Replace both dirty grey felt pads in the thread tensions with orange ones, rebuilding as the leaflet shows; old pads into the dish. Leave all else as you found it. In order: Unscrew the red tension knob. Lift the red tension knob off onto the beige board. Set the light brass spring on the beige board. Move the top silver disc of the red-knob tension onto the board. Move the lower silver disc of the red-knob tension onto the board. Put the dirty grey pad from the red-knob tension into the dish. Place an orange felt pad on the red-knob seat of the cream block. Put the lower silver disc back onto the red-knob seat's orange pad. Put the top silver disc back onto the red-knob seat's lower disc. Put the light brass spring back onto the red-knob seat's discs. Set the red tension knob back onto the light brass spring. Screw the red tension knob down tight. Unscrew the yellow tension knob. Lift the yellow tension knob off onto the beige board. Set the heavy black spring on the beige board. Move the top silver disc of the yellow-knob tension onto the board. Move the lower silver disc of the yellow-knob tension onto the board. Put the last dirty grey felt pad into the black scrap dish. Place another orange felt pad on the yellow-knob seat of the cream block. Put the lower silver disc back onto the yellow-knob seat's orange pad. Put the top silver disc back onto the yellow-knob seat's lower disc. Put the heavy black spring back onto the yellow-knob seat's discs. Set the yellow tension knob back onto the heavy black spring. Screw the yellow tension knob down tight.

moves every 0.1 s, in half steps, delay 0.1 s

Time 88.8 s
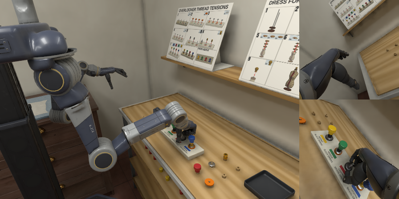C524 R525638447495600507557497582018t517524607i517570608m507543574r490540566l479539560e447607391 L440596553545587521422550463096t515512623i521394624m504394625r487393622l472396602e376608476

hold
hold
Rt500505500i500495500
hold
R499498502i500495500
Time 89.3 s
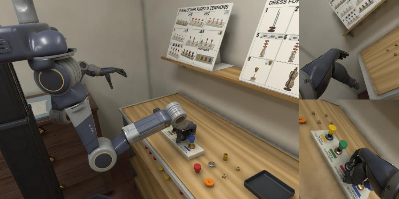C524 R525638447495600507557497582015t517526607i517568608m507543574r490540566l479539560e447607391 L440596553545587521422550463096t515512623i521394624m504394625r487393622l472396602e376608476

Ri501495500
Rt500498499i501495500
Ri501495500
R498500499t500501499i500498499
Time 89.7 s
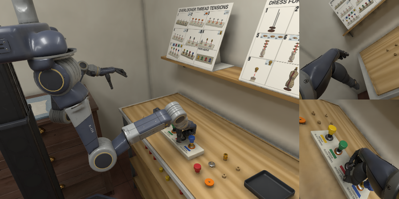C524 R525638447495600507557497582012t517526607i518563609m507543574r490540566l479539560e447607391 L440596553545587521422550463096t515512623i521394624m504394625r487393622l472396602e376608476

Rt500505498i500496497m500500498r500500498l500500498
Rt501508498i501493496m500500497r500500497
Rt501509497i502491495m500500497l500500497
Rm500500497r500500497
